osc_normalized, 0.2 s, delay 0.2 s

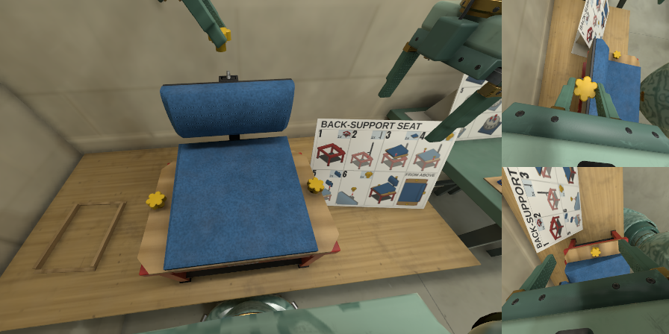R 392 -293 410, 2 1 -100, -100 -1 -2, 110. L 544 7 483, -4 -55 -83, -100 9 -1, 35. Base. Camera 175 -8 568, 62 -7 -78, -11 -99 0

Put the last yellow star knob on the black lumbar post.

[0.000, 0.000, 0.000, 0.000, 0.000, 0.000, -1.00, 0.000, 0.000, 0.000, 0.000, 0.000, 0.000, 0.54, 0.000, 0.000, 0.000]
